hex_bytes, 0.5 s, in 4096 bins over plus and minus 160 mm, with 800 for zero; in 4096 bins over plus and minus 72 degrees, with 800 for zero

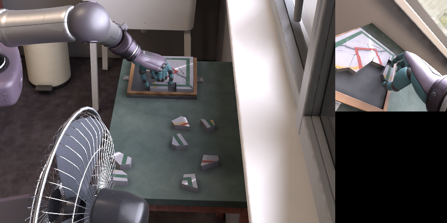R -20 1011 1490, 17 99 0, 99 -17 -2, 41, tips 16 8 124, 15 85 125, 7 44 65, -10 42 58, -22 41 52. Base. Camera 1052, 1 60 80, 100 -1 0

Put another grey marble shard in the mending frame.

7FE8047F67F980180192E7F27FF8008008008008007FE8528027EC84380280082C800800800
